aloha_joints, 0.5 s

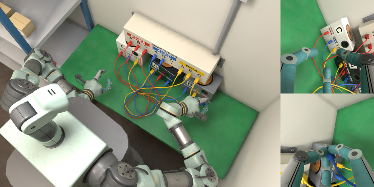R joints 39 37 -66 117 34 -120 -52, 551 -251 207, 76 -36 -54, -48 25 -84, 5, tips 0 -6 145, 12 5 146, -12 5 145. L joints 36 43 -105 133 22 -141 -17, 377 229 149, 85 25 -46, 44 13 89, 45, tips 0 30 147, 26 -15 146, -26 -16 146. Torso joints 485. Base. Camera 60 -323 1372, 27 26 -93, 63 -77 -3
[0.631, 0.747, -1.828, 2.315, 0.381, -2.459, -0.304, 0.31, 0.000, 0.030, 0.147, 0.026, -0.015, 0.146, -0.026, -0.016, 0.146, 0.686, 0.650, -1.155, 2.041, 0.586, -2.094, -0.906, 0.04, 0.000, -0.006, 0.145, 0.012, 0.005, 0.146, -0.012, 0.005, 0.145, 0.485, 0.000, 0.000, 0.000]

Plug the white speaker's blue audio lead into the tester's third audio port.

[0.631, 0.747, -1.830, 2.313, 0.380, -2.458, -0.304, 0.31, 0.000, 0.030, 0.147, 0.026, -0.015, 0.146, -0.026, -0.015, 0.147, 0.795, 0.546, -1.230, 2.220, 0.642, -2.094, -1.101, 0.00, 0.000, -0.001, 0.142, -0.004, 0.001, 0.137, 0.002, 0.000, 0.138, 0.485, 0.000, 0.000, 0.000]
